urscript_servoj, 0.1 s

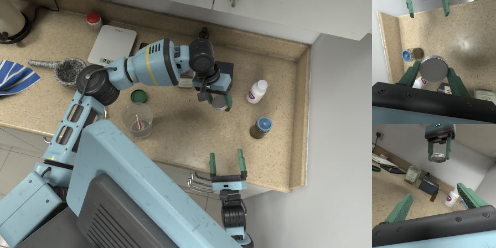R joints 40 24 -40 114 29 -11 142, 515 -3 111, 65 74 17, 49 -59 65, 100. L joints 117 30 -78 72 105 -83 60, 610 127 210, 11 -45 -89, -25 85 -46, 61. Torso joints 453. Base. Camera 228 -15 962, 30 21 -93, 68 -73 5
servoj([0.7012, 0.4175, -0.7039, 1.9920, 0.5046, -0.1891, 2.4863]) # right
rq_move(23) # right
servoj([2.0336, 0.5309, -1.3599, 1.2562, 1.8360, -1.4474, 1.0393]) # left
rq_move(114) # left
set_torso([0.453])
set_base([0.000, 0.000, 0.0000])

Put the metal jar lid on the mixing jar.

servoj([0.6859, 0.3601, -0.6066, 1.9753, 0.5092, -0.3115, 2.5992]) # right
servoj([2.0555, 0.4777, -1.4119, 1.2288, 1.8148, -1.4716, 1.3073]) # left
rq_move(136) # left
set_torso([0.454])
